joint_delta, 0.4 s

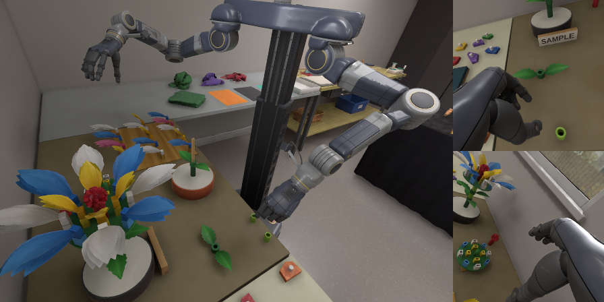R joints 84 72 -65 92 94 -62 -25, 519 -382 365, 31 15 -94, 85 40 34, 96, tips 15 -12 123, 21 106 124, 4 106 125, -13 107 122, -28 104 102. L joints 77 73 -119 96 76 -22 24, 468 249 106, -3 -37 -93, -99 10 0, 19, tips 15 -23 124, 15 -71 126, 6 -43 74, -10 -40 66, -21 -39 59. Torso joints 679. Base. Camera 925 376 625, -70 -43 -57, -57 82 9

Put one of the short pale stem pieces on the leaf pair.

R500500500500500500499500t500500500i500500500r500500500 L524445498394678503247499t500500500i500501500m500500500r500500500l500500500 B500500500
